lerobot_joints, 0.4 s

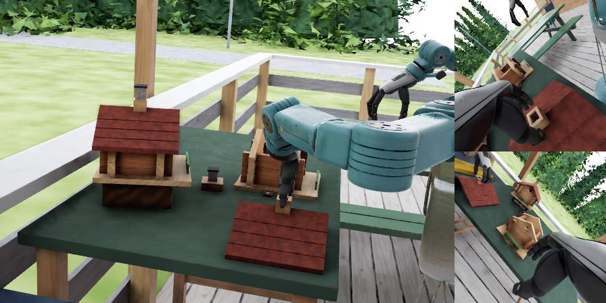R joints 113 61 -82 124 93 -67 22, 449 -170 223, 1 0 -100, 70 71 0, 61, tips 15 9 125, 21 85 126, 4 84 125. L joints 99 106 -90 128 111 -57 -37, 348 368 109, 0 0 -100, -61 79 0, 54, tips 15 -12 125, 21 -81 125, 4 -81 125. Torso joints 251. Base. Camera -364 1197 497, 71 -65 -27, -65 -75 8
{"right_j1.pos": 113.2, "right_j2.pos": 60.7, "right_j3.pos": -82.3, "right_j4.pos": 124.3, "right_j5.pos": 92.9, "right_j6.pos": -67.3, "right_j7.pos": 21.7, "right_grip.pos": 63, "right_thumb_x.pos": 15.1, "right_thumb_y.pos": 9.0, "right_thumb_z.pos": 124.6, "right_index_x.pos": 21.3, "right_index_y.pos": 84.6, "right_index_z.pos": 125.6, "right_middle_x.pos": 4.4, "right_middle_y.pos": 84.5, "right_middle_z.pos": 125.1, "left_j1.pos": 99.1, "left_j2.pos": 106.0, "left_j3.pos": -90.4, "left_j4.pos": 128.1, "left_j5.pos": 110.6, "left_j6.pos": -57.4, "left_j7.pos": -37.0, "left_grip.pos": 56, "left_thumb_x.pos": 14.6, "left_thumb_y.pos": -12.4, "left_thumb_z.pos": 124.9, "left_index_x.pos": 20.8, "left_index_y.pos": -81.1, "left_index_z.pos": 125.4, "left_middle_x.pos": 4.1, "left_middle_y.pos": -81.3, "left_middle_z.pos": 125.4, "t1.pos": 251.1, "forward.pos": 0.0, "left.pos": 0.0, "turn_left.pos": 0.0}

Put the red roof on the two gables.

{"right_j1.pos": 113.2, "right_j2.pos": 60.7, "right_j3.pos": -82.3, "right_j4.pos": 124.3, "right_j5.pos": 92.9, "right_j6.pos": -67.3, "right_j7.pos": 21.7, "right_grip.pos": 64, "right_thumb_x.pos": 15.2, "right_thumb_y.pos": 9.1, "right_thumb_z.pos": 124.6, "right_index_x.pos": 21.2, "right_index_y.pos": 84.5, "right_index_z.pos": 125.8, "right_middle_x.pos": 4.4, "right_middle_y.pos": 84.5, "right_middle_z.pos": 125.0, "left_j1.pos": 97.9, "left_j2.pos": 106.0, "left_j3.pos": -92.0, "left_j4.pos": 128.1, "left_j5.pos": 109.7, "left_j6.pos": -55.1, "left_j7.pos": -37.9, "left_grip.pos": 40, "left_thumb_x.pos": 14.7, "left_thumb_y.pos": -20.3, "left_thumb_z.pos": 124.9, "left_index_x.pos": 20.8, "left_index_y.pos": -72.8, "left_index_z.pos": 125.4, "left_middle_x.pos": 4.2, "left_middle_y.pos": -72.9, "left_middle_z.pos": 125.4, "t1.pos": 251.1, "forward.pos": 0.1, "left.pos": 0.2, "turn_left.pos": 0.0}
